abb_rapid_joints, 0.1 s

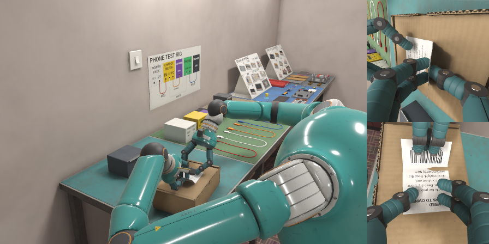R joints 76 61 -43 116 91 -65 54, 467 -44 92, 6 63 -77, 97 13 19, 25, tips 0 -22 145, 12 21 147, -12 21 147. L joints 71 61 -41 120 91 -57 -18, 457 31 98, 9 -73 -68, -9 67 -73, 0, tips 0 9 144, 12 -5 146, -12 -4 146. Torso joints 401. Base. Camera -36 772 630, 52 -78 -35, -84 -55 -1
T_ROB_R: MoveAbsJ [75.7,60.7,-42.9,116.4,91.5,-65.3,54.3], vmax, fine, tool0;
T_ROB_R: g_MoveTo 25.3;
T_ROB_R: Set_thumb [0.0,-21.7,144.9];
T_ROB_R: Set_index [11.5,20.9,146.7];
T_ROB_R: Set_middle [-11.5,20.5,146.5];
T_ROB_L: MoveAbsJ [70.7,61.4,-40.6,119.7,91.0,-57.5,-18.2], vmax, fine, tool0;
T_ROB_L: g_MoveTo 0.0;
T_ROB_L: Set_thumb [0.0,8.7,143.7];
T_ROB_L: Set_index [11.5,-4.6,145.7];
T_ROB_L: Set_middle [-11.5,-3.9,146.3];
Set_torso [400.7];
Set_base [0.0,0.0,0.0];

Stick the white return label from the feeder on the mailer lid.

T_ROB_R: MoveAbsJ [75.1,60.5,-43.2,116.1,90.9,-64.9,53.9], vmax, fine, tool0;
T_ROB_R: g_MoveTo 26.0;
T_ROB_R: Set_thumb [0.0,-22.2,145.1];
T_ROB_R: Set_index [11.5,20.8,146.3];
T_ROB_R: Set_middle [-11.5,20.9,146.6];
T_ROB_L: MoveAbsJ [70.7,61.3,-40.7,119.5,91.1,-57.5,-18.4], vmax, fine, tool0;
T_ROB_L: Set_thumb [0.0,2.1,140.8];
T_ROB_L: Set_index [11.5,1.9,142.8];
T_ROB_L: Set_middle [-11.5,2.1,143.5];
